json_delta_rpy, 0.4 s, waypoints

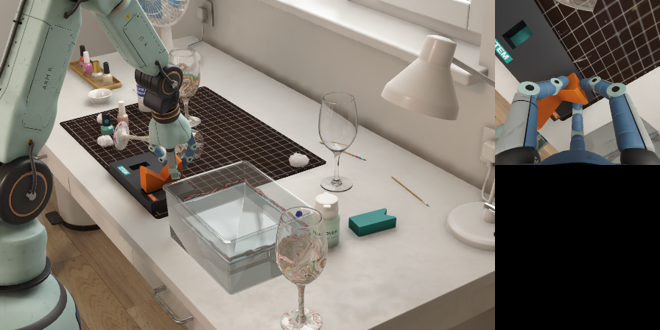R 373 198 68, 18 20 -96, 50 -86 -9, 23, tips 0 -24 146, 12 5 144, -19 11 146. Base. Camera -274 -1229 878, 45 77 -46, 86 -52 -3

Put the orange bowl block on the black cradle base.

{"arm": {"position": {"x": -3.8, "y": -2.4, "z": -2.0}, "rotation": {"roll": -0.8, "pitch": 0.5, "yaw": 0.3}, "grip": 0.06, "thumb": {"thumb_x": -0.5, "thumb_y": 21.3, "thumb_z": -10.4}, "index": {"index_x": -3.8, "index_y": -5.1, "index_z": -2.4}, "middle": {"middle_x": 16.9, "middle_y": -20.5, "middle_z": -13.0}}, "base": {"forward": 0.1, "left": 0.6, "turn_left": 0.0}}
